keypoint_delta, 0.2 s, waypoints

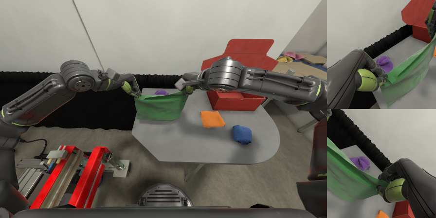R 96 313 372, -5 98 21, -26 -21 94, 0, tips 16 44 122, 22 56 125, 4 56 125, -13 52 122, -27 54 109. L -114 318 372, 39 92 6, -29 19 -94, 0, tips 12 -44 124, 19 -50 125, 4 -50 127, -13 -47 121, -27 -49 110. Base. Head 0 48. Camera 1360, 0 74 67, 100 0 0

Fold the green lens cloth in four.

R500504497t501509496i499492497m500497499r500500500l500500500 L501504497498501496501499504t506474488i500515493m501509495r500500500l500500500 B500500500
